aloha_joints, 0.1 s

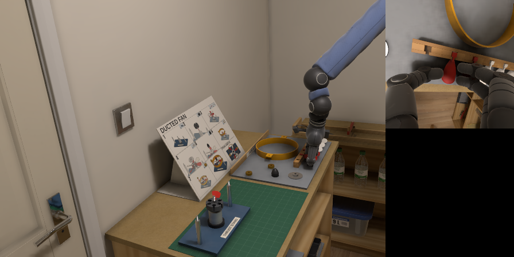R joints 85 73 -125 113 -55 -34 -148, 543 -593 19, 15 -26 -95, 5 -96 27, 27, tips 0 -25 158, 15 24 160, -15 25 160. Torso joints 920. Base. Camera 359 820 705, 42 -84 -35, -91 -41 -10
[1.478, 1.267, -2.184, 1.970, -0.955, -0.587, -2.583, 0.17, 0.000, -0.025, 0.158, 0.015, 0.024, 0.160, -0.015, 0.025, 0.160, 0.920, 0.000, 0.000, 0.000]

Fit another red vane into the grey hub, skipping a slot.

[1.466, 1.213, -2.180, 1.978, -1.054, -0.660, -2.474, 0.15, 0.000, -0.021, 0.158, 0.015, 0.021, 0.159, -0.015, 0.021, 0.160, 0.920, 0.000, 0.000, 0.000]
